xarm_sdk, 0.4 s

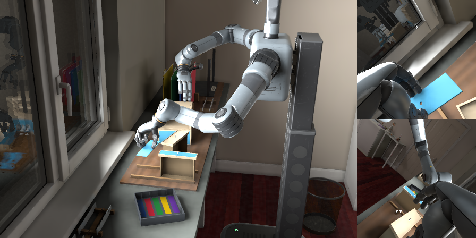R 423 -66 274, -5 25 -97, -17 95 26, 72, tips 17 3 124, 28 91 125, 6 91 125, -13 40 66. L 556 192 131, 1 -1 -100, -99 14 -1, 32, tips 16 -21 124, 25 -69 125, 6 -71 125, -13 -42 57. Base. Camera 99 1905 967, 17 -91 -37, -98 -18 1
right.set_servo_cartesian([422.7, -66.4, 274.5, 165.1, 0.0, -169.6])
right.set_gripper_position(635)
right.move_thumb(16.6, 2.7, 123.8)
right.move_index(27.6, 91.1, 125.0)
right.move_middle(5.6, 90.7, 124.6)
right.move_ring(-13.1, 40.3, 66.3)
left.set_servo_cartesian([555.6, 192.4, 131.1, -179.5, -0.3, -98.3])
left.set_gripper_position(285)
left.move_thumb(16.0, -21.4, 123.6)
left.move_index(25.5, -68.7, 124.6)
left.move_middle(5.6, -71.4, 125.1)
left.move_ring(-13.5, -42.1, 57.2)
base.move(0.0, 0.0, 0.0)

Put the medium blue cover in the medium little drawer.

right.set_servo_cartesian([422.4, -66.3, 274.6, 165.1, 0.1, -169.6])
right.set_gripper_position(631)
right.move_thumb(16.6, 2.5, 123.8)
right.move_index(27.7, 91.0, 125.0)
right.move_middle(5.6, 91.0, 124.6)
right.move_ring(-13.4, 40.9, 65.5)
left.set_servo_cartesian([495.5, 129.7, 182.2, -179.8, -0.4, -103.5])
left.set_gripper_position(156)
left.move_thumb(17.4, -32.3, 121.6)
left.move_index(25.5, -64.9, 123.8)
left.move_middle(5.6, -65.6, 123.6)
left.move_ring(-13.2, -41.3, 57.6)
